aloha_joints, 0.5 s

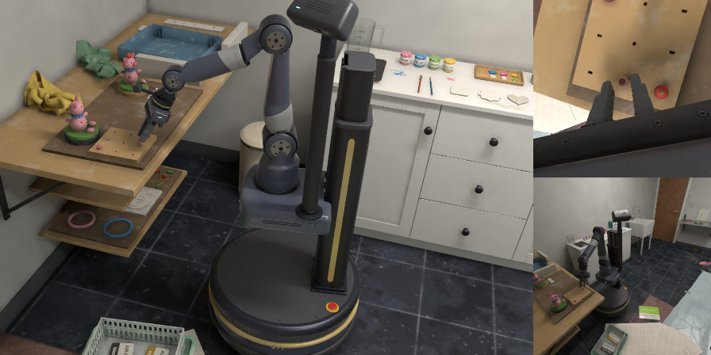R joints -8 10 101 10 40 -20, 497 91 64, 46 18 -87, 37 -93 0, 24. Torso joints 292. Base. Camera -21 1722 1095, 6 -82 -57, -99 -10 5
[-0.146, 0.182, 1.766, 0.182, 0.693, -0.346, 0.22, 0.292, 0.000, 0.000, 0.000]

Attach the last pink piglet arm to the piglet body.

[-0.151, 0.227, 1.788, 0.194, 0.627, -0.360, 0.18, 0.292, 0.000, 0.000, 0.000]
